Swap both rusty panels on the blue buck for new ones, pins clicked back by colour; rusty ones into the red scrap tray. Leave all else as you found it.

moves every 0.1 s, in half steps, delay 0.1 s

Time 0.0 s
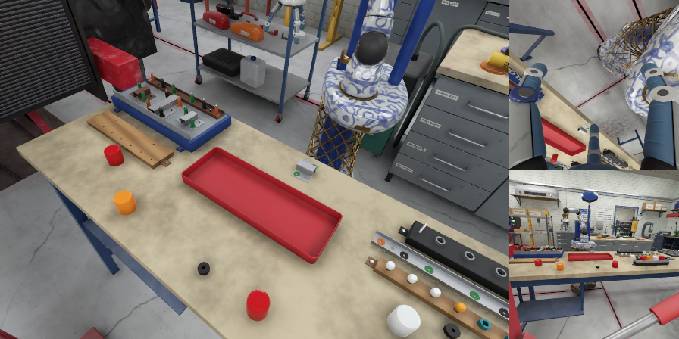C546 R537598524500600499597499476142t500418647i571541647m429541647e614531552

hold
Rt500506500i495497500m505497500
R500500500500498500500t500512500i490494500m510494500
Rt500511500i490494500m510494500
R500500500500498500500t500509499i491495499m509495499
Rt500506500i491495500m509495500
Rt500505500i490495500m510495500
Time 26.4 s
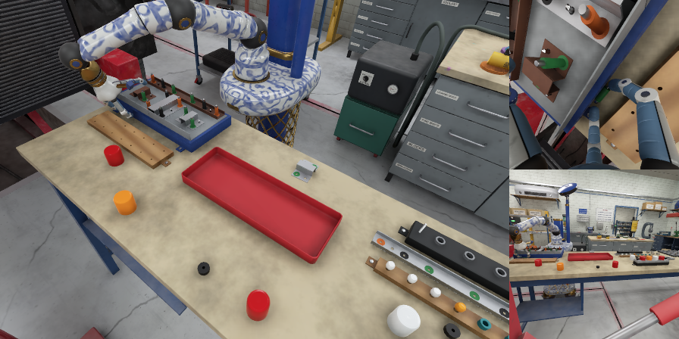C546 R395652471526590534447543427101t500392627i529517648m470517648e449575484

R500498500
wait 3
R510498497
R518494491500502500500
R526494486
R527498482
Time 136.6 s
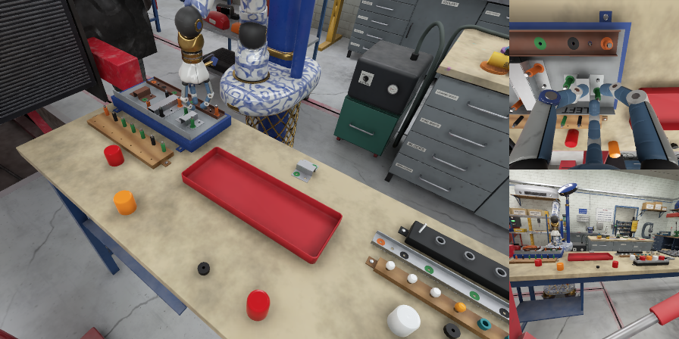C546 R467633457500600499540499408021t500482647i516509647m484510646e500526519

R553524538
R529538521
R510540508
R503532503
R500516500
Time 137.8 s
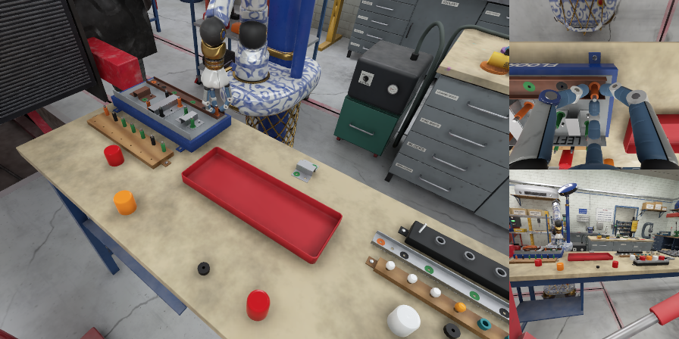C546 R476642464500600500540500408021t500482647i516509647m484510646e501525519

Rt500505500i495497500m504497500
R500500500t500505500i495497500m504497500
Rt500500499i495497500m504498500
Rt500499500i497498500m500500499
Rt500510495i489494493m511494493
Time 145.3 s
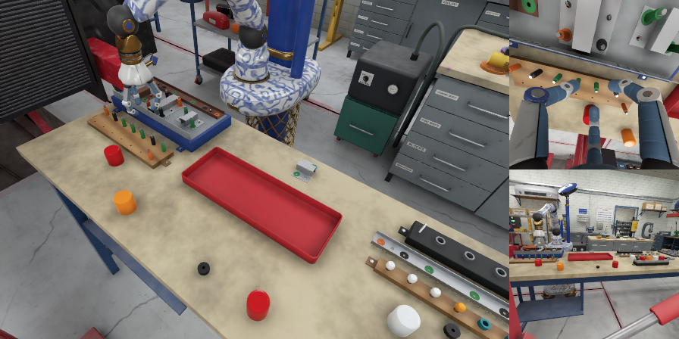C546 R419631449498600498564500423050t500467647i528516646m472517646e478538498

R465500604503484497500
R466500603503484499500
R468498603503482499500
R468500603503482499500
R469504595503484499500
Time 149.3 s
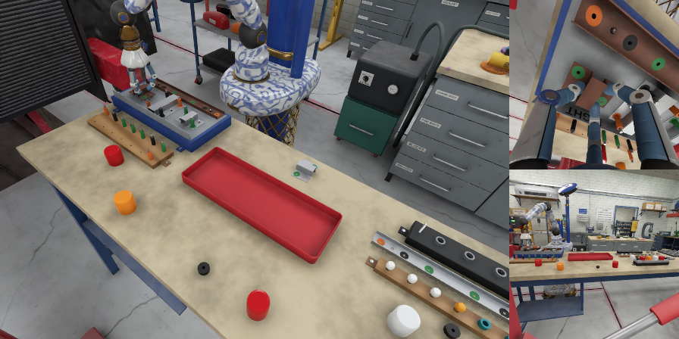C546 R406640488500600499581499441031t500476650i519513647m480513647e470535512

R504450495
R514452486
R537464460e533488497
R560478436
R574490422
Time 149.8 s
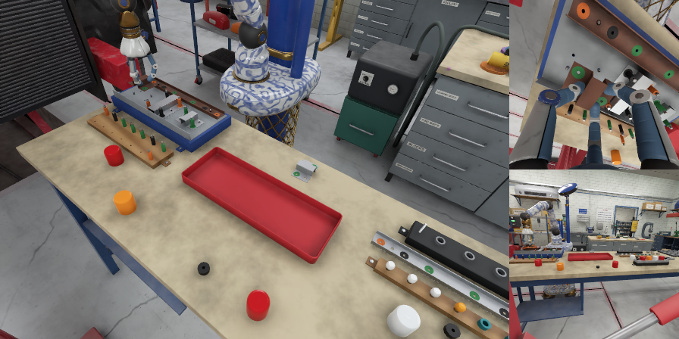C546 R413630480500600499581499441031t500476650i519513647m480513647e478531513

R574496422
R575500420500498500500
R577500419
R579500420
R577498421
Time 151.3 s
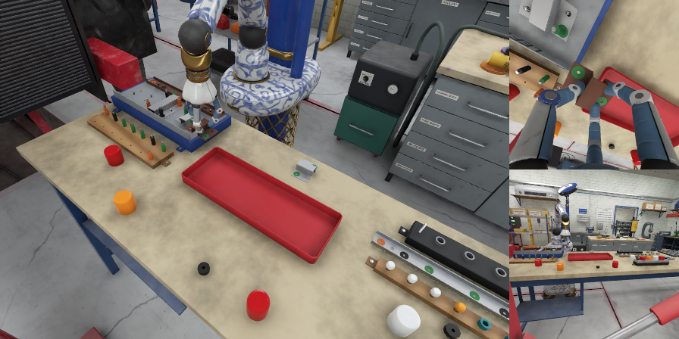C546 R474629419500600501581501442031t500476650i519513647m480513647e496537492

R574508422
R569516429
R547534451
R526550473
R510546491i501497499m500497499
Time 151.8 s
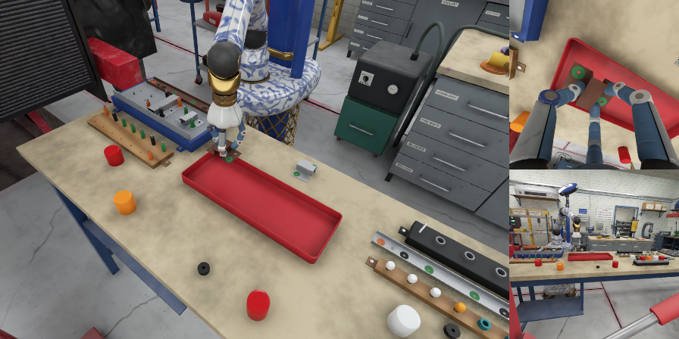C546 R490635402500600501581501442031t500476650i519513647m480513647e501547479

R503532499i501496499m500496500
R499516502t500516494i501494498m500494499
Rt500513495i499491498m501491499
Ri497489497m503489497
Rt500512495i496489498m505488497
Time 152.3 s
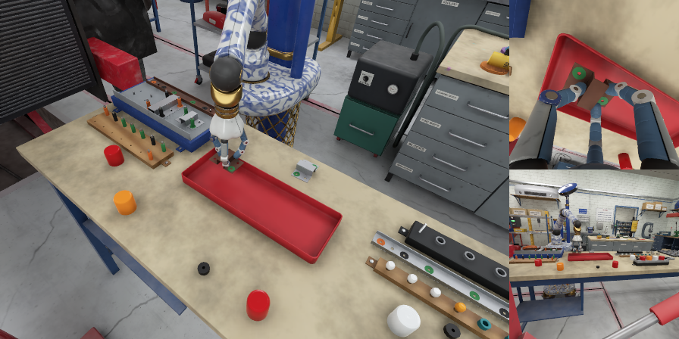C546 R491641401500600500581500442032t500478649i520515647m480515647e501550476

hold
hold
R497512503499500497500
R492526504495500496500e498500499
R492538504
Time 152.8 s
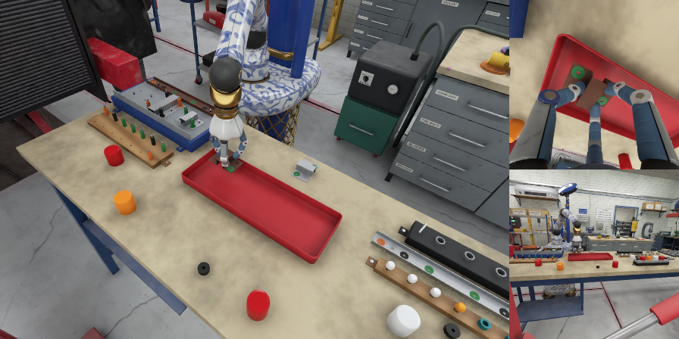C546 R490644402501600499581498442032t500476650i520513647m481513647e501550476

R497542501
R500538500
R500528500
R499520502
R499516502
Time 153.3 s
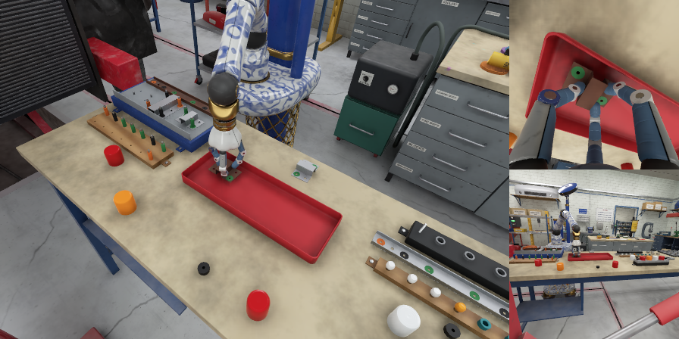C546 R490652402502600498581498442032t500476650i520513647m481513647e501553474

R500510500
hold
hold
R500504500
R500506500
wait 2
R499502502t500507498i500499500m500499500
R499500502t500500501i500500501m500500501
Rt500499500i501500500m499500500
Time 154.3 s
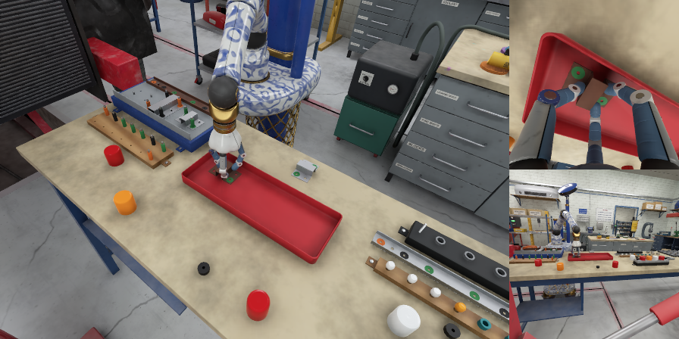C546 R490654402502600498581497442034t500475650i520515648m480515648e501553474

R500500500t500498500i502500500m498500500
Rt500498499i503500499
Rt500498499i503501499m497501499
Rt500492498i507503500m493503500
R500496500t500491498i509504500m490504500
R500482500t500495498i507502500m493502500
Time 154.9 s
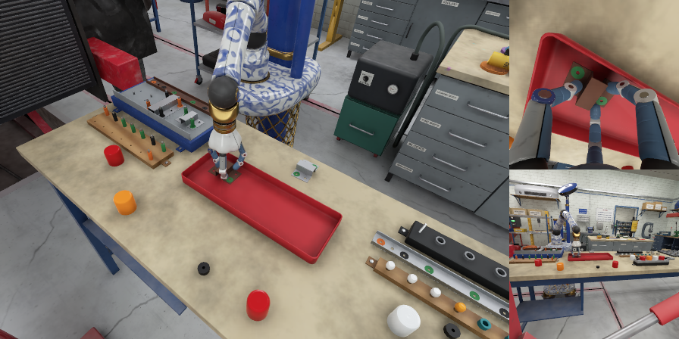C546 R490654402502600498581498442048t500467648i527517647m473517647e501553474

R500466500i502500500m498499500
R500450500500504500500t500501499i499499500m501499499
R500440500500510500500
R502436501500520500500t500501500
R504436501500532500500
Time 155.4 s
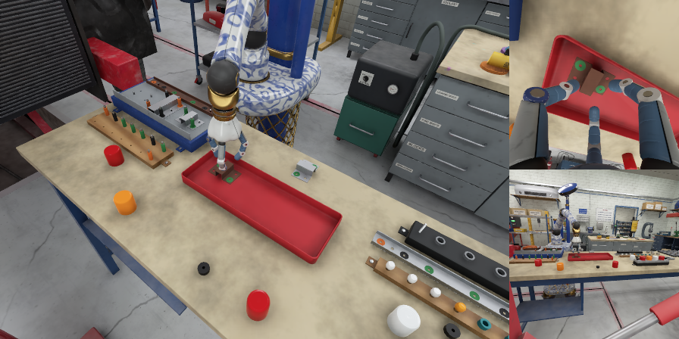C546 R490641402502600498576497436050t500467647i529517647m472517646e501549478

R516444502502538501500
R531454502503538499500
R549474505501538498500
R564488505500538500500
R572496506500538500500
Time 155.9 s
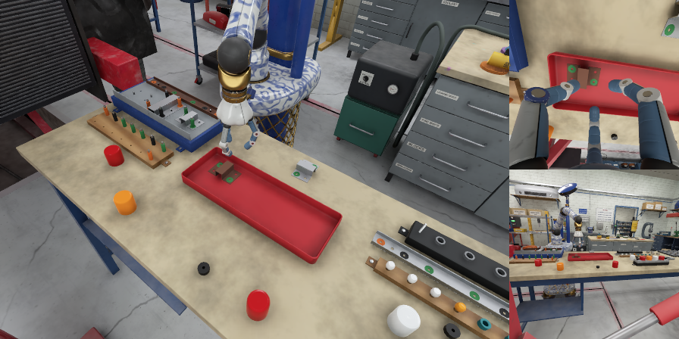C546 R500631403501600498549498413050t500467647i529517647m472517646e508545481

R574500507500540500500
R576500508500540500500
R576500508500538500500
R576500508500538500500
R576498508501540498500
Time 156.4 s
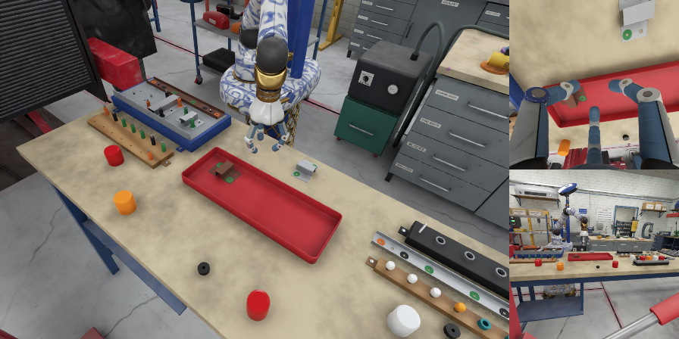C546 R518631405500600498519498402050t500467647i528517647m472517646e516544483

R576498508501540498500e545506505
R576500506500538500500
R576500506500538500500
R572502506501538498500
R566508506501538498500
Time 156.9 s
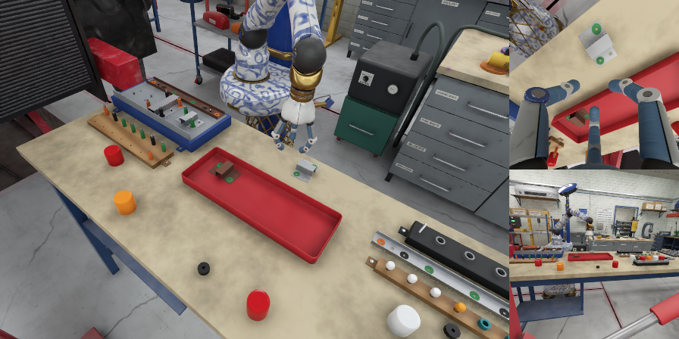C546 R538631407500600499483499401050t500467647i528517647m472517646e527546485

R557516505500538500500
R543532504500538500500
R527544503500536500500
R510552501501528498500
R503552499501520498500
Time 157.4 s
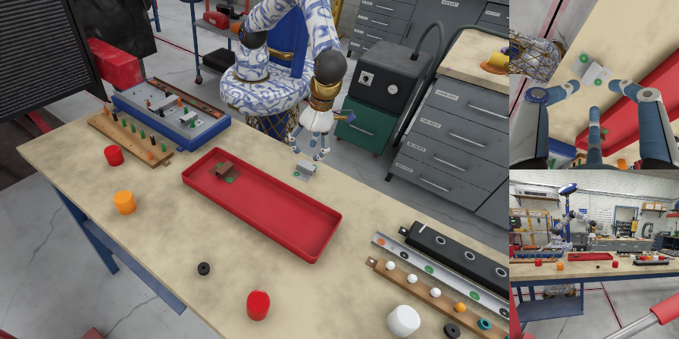C546 R550639408500600500451500413050t500467647i529517647m472517646e535550484

R500544500500512500500
R500532500
R499516502
hold
hold
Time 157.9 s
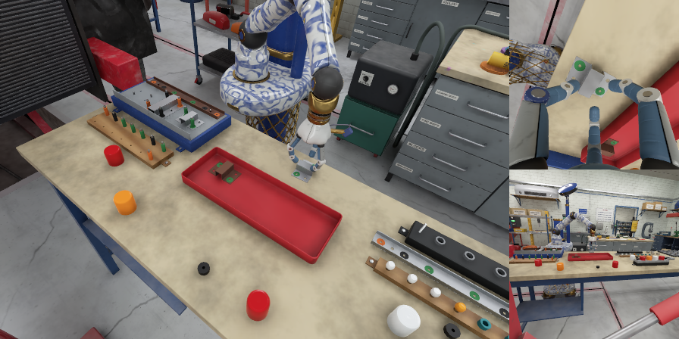C546 R550647408500600500445500417050t500467647i528517647m472517646e537554481

R500500500
R500504500
R500516500
R500530500501498498500
R501536498
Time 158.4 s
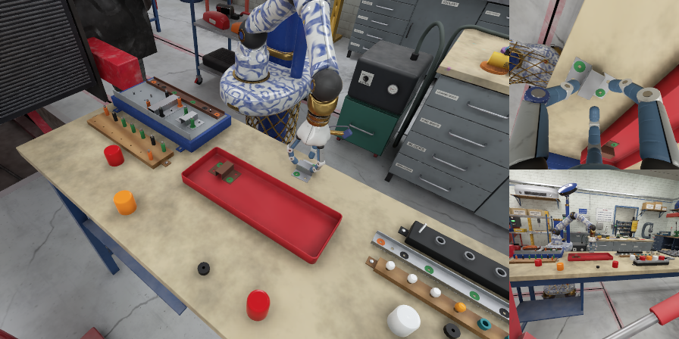C546 R551651408500600500445501416050t500467647i528517647m472517646e537555480

R498534499
R500520500
hold
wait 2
Rt500505502i495497501m504497501
hold
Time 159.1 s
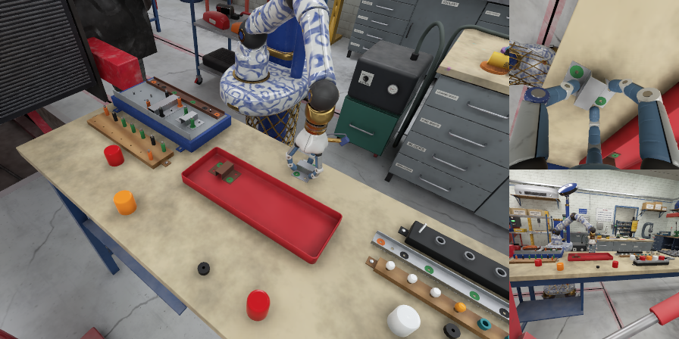C546 R550655408501600501445501416050t500467647i528517647m472517646e538557479

Rt500505502i495497500m505497501
Rt500508500i494496499m506496500
Rt500509499m505497499
Rt500510498
Rt500511497i495496498m505496498
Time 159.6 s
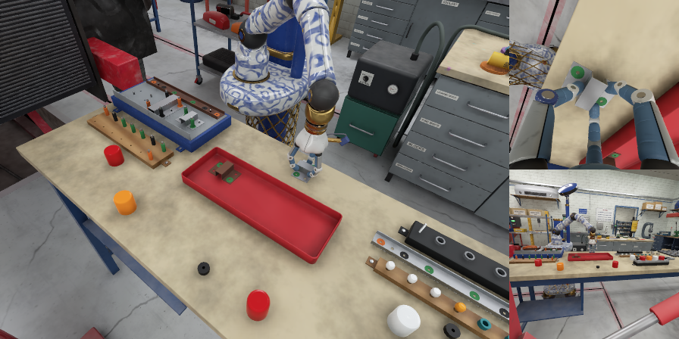C546 R551655408501600501445501416035t500475649i522513647m478513647e538557479

Rt500513497i494494498m506493498
Rt500514495i494492497m507491496
Rt500515494i495490497m506489496
Rt500517492i495488496m505488496
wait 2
R500498500500498500500
R500496500500496500500
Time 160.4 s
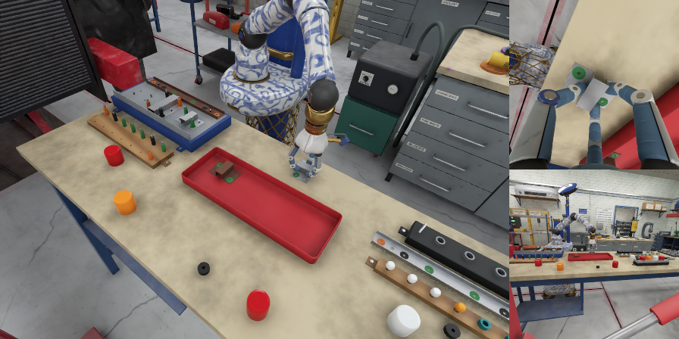C546 R550656408501600501445501416033t500477649i521514647m479514647e538557479

R500484500
R500470500
R499458502
R500452500
R500446500
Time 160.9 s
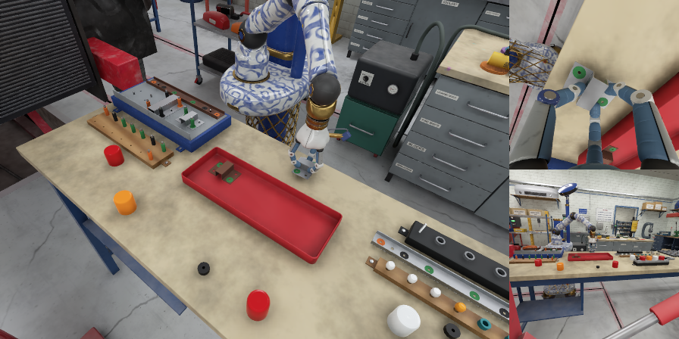C546 R550649408501600500447501415031t500477649i519513646m481513647e536554481

R497440501
R481428510500496500500
R463418521500490500500
R436440537500480500500e466450541
R414472551502474501500e459450545
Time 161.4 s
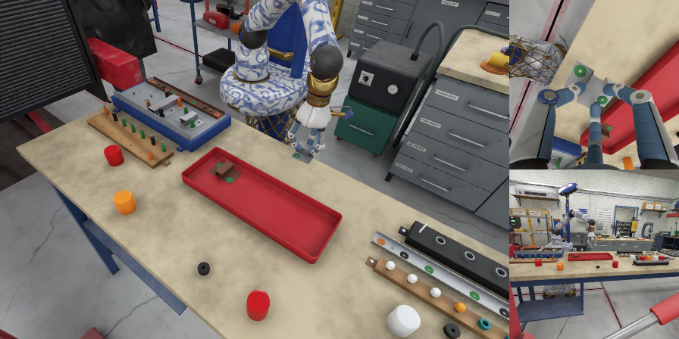C546 R545631411501600500452500412030t500477649i519513646m481513646e531544489

R404490555502472501500e453454543
R400496556502472501500e451460542
R399498558502470501500e454464541
R402500557502470501500
R402500557502470501500
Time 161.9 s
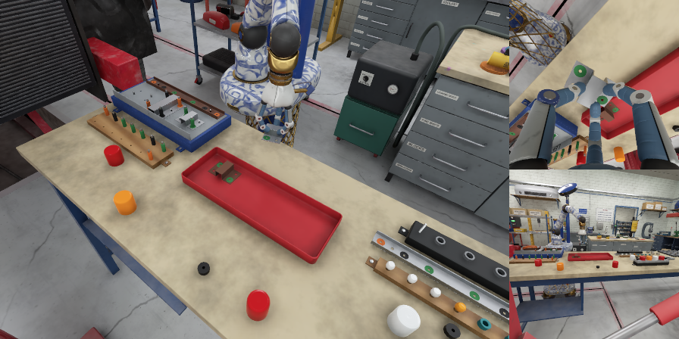C546 R522629424501600500474500404030t500477649i519513646m481513646e520535498

R399498558502470501500
R402498557501472503500
R402500557499472502500
R402500557502470501500
R402498557502470501500
